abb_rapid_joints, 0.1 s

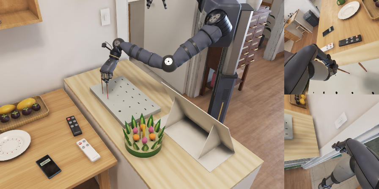R joints 145 56 -113 136 92 -78 78, 402 -181 455, 0 0 -100, 100 0 0, 96, tips 15 -12 123, 21 106 124, 4 106 125, -13 107 122, -28 104 102. L joints 53 23 -41 67 9 -94 77, 679 311 169, 0 0 -100, -53 -85 0, 0, tips 15 -42 124, 24 -49 125, 6 -51 125, -10 -40 65, -21 -39 58. Torso joints 821. Base. Camera 412 1485 959, 4 -80 -60, -100 -6 2
T_ROB_R: MoveAbsJ [145.1,55.8,-112.5,135.7,91.9,-77.7,77.7], vmax, fine, tool0;
T_ROB_R: g_MoveTo 96.0;
T_ROB_R: Set_thumb [14.9,-12.0,123.1];
T_ROB_R: Set_index [21.1,105.7,124.2];
T_ROB_R: Set_middle [3.9,106.2,125.3];
T_ROB_R: Set_ring [-12.5,106.7,121.6];
T_ROB_R: Set_little [-28.2,104.4,102.2];
T_ROB_L: MoveAbsJ [52.6,23.4,-40.9,67.5,9.0,-94.1,76.9], vmax, fine, tool0;
T_ROB_L: g_MoveTo 0.0;
T_ROB_L: Set_thumb [15.3,-41.8,124.2];
T_ROB_L: Set_index [23.9,-49.4,125.4];
T_ROB_L: Set_middle [6.5,-50.7,125.1];
T_ROB_L: Set_ring [-9.8,-40.0,64.5];
T_ROB_L: Set_little [-21.3,-39.0,58.3];
Set_torso [821.5];
Set_base [0.0,0.0,0.0];

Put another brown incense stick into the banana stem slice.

T_ROB_L: MoveAbsJ [53.0,23.5,-40.7,67.9,9.2,-94.8,76.7], vmax, fine, tool0;
T_ROB_L: Set_thumb [15.3,-43.1,123.8];
T_ROB_L: Set_index [23.6,-49.1,125.2];
T_ROB_L: Set_middle [6.4,-50.4,124.6];
T_ROB_L: Set_ring [-9.9,-40.1,65.1];
T_ROB_L: Set_little [-20.9,-39.0,58.5];
